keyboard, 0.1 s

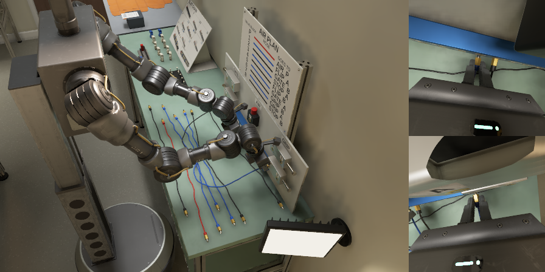R 238 1054 878, 38 92 13, 32 0 -95, 12. L 158 1111 1108, 39 91 13, 31 0 -95, 11. Base. Camera 1177, 0 71 70, 100 0 0

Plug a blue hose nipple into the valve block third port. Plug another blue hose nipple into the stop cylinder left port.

R> d2 w1 x12 L> d2 w1 x11
